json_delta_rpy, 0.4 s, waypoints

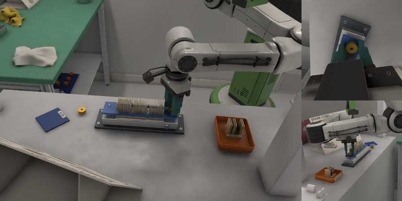R 652 197 83, 0 0 -100, 8 100 0, 33. Base. Camera 1036 653 608, -42 -64 -65, -85 52 4

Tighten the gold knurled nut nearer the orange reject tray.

{"arm": {"position": {"x": -0.7, "y": 0.1, "z": 29.1}, "rotation": {"roll": 0.0, "pitch": -0.1, "yaw": 2.0}}}
